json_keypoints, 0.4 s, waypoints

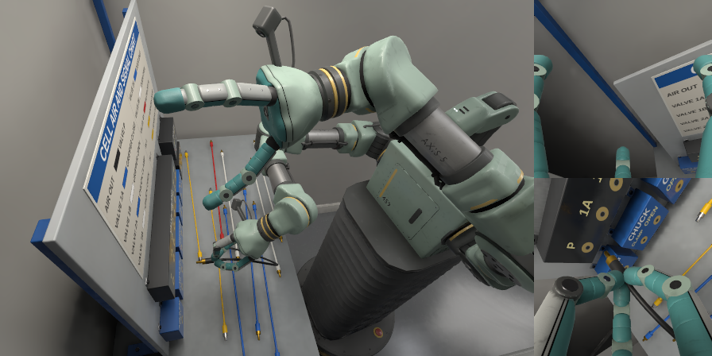R 631 -28 1088, 74 -11 -67, -66 12 -74, 2, tips 0 -7 144, 10 4 146, -9 3 146. L 656 41 1535, 98 0 -17, 0 -100 0, 142, tips 0 82 147, 71 -41 147, -71 -41 147. Base. Camera 673 287 1732, -29 -61 -74, -93 35 8
{"right": {"points": [542.9, -14.4, 1167.8, 638.5, -28.9, 1096.0, 623.9, -26.3, 1079.4], "thumb": [0.0, -7.2, 144.4], "index": [9.9, 3.8, 145.9], "middle": [-8.9, 3.4, 146.0]}, "left": {"points": [537.5, 41.2, 1556.0, 655.7, -39.7, 1534.8, 655.6, 122.4, 1535.3], "thumb": [0.0, 82.0, 146.6], "index": [71.1, -41.0, 146.5], "middle": [-71.1, -41.0, 146.5]}, "base": [0.0, 0.0, 0.000]}

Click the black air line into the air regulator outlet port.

{"right": {"points": [558.8, 47.8, 1052.6, 654.3, 33.7, 980.5, 641.1, 35.7, 965.6], "thumb": [0.0, -5.3, 143.5], "index": [2.7, 1.6, 142.5], "middle": [-1.7, 1.4, 142.6]}, "left": {"points": [537.4, 41.3, 1555.9, 655.6, -39.6, 1534.7, 655.6, 122.5, 1535.4]}, "base": [0.0, 0.1, 0.000]}
